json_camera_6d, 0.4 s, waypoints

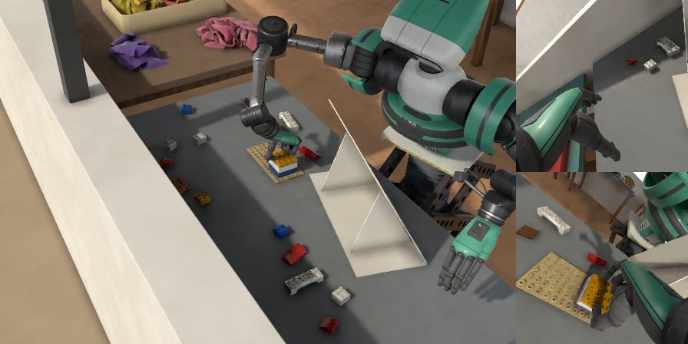R 74 -47 1861, -1 76 66, 88 -30 36, 35, tips 15 13 112, 15 81 114, 6 45 63, -10 43 56, -22 42 51. L 449 218 1390, 0 78 62, 72 -44 54, 96, tips 15 12 123, 21 -106 124, 4 -106 125, -13 -107 122, -28 -104 102. Base. Camera 1189, 0 -78 -63
{"right": {"position": [0.074, -0.047, 1.861], "rotation": [-0.469, -0.583, 0.663, 0.883, -0.300, 0.361], "gripper": 0.035, "thumb": [0.015, 0.013, 0.112], "index": [0.015, 0.081, 0.114], "middle": [0.006, 0.045, 0.063], "ring": [-0.010, 0.043, 0.056], "little": [-0.022, 0.042, 0.051]}, "left": {"position": [0.449, 0.218, 1.390], "rotation": [-0.697, -0.449, 0.559, 0.717, -0.435, 0.545], "gripper": 0.096, "thumb": [0.015, 0.012, 0.123], "index": [0.021, -0.106, 0.124], "middle": [0.004, -0.106, 0.125], "ring": [-0.013, -0.107, 0.122], "little": [-0.028, -0.104, 0.102]}, "base": [0.000, 0.000, 0.000]}

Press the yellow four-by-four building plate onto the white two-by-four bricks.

{"right": {"position": [0.074, -0.047, 1.861], "rotation": [-0.469, -0.583, 0.664, 0.883, -0.299, 0.361], "gripper": 0.035, "thumb": [0.015, 0.012, 0.113], "index": [0.015, 0.082, 0.115], "middle": [0.006, 0.045, 0.064], "ring": [-0.010, 0.043, 0.056], "little": [-0.022, 0.042, 0.051]}, "left": {"position": [0.449, 0.218, 1.390], "rotation": [-0.697, -0.449, 0.559, 0.717, -0.435, 0.545], "gripper": 0.096, "thumb": [0.015, 0.012, 0.123], "index": [0.021, -0.106, 0.124], "middle": [0.004, -0.106, 0.125], "ring": [-0.013, -0.107, 0.122], "little": [-0.028, -0.104, 0.102]}, "base": [0.000, 0.000, 0.000]}
